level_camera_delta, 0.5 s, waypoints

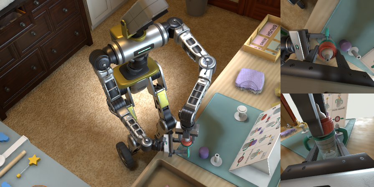R 109 1562 969, 99 16 -2, -2 0 -100, 55. L 111 1498 969, 0 100 -1, 98 0 -22, 54. Base. Camera 2360, -6 75 65, 100 8 0

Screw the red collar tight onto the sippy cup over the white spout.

R500500498500500499490 L500500500501486500513 B500500500
